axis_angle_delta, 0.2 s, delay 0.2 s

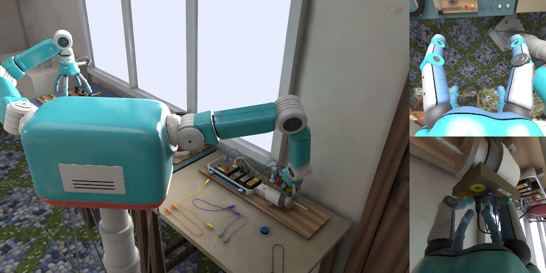R 256 -681 154, 65 -3 -76, 56 69 46, 24, tips 0 -19 123, 19 0 123, 0 19 124, -19 0 123. L 406 259 474, 1 0 -100, 0 -100 0, 126, tips 0 73 123, 73 0 123, 0 -73 123, -73 0 123. Base. Camera -930 -368 1046, 86 4 -50, 5 -100 2

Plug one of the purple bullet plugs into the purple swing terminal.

right position: -2.8 0.2 5.0; rotation: 0.10 -0.83 0.55 0.1; gripper: 2.4; thumb: 0.0 0.0 0.0; index: 0.0 0.0 0.0; middle: 0.0 0.1 0.0; ring: 0.0 0.0 0.0
left position: 0.0 0.0 0.0
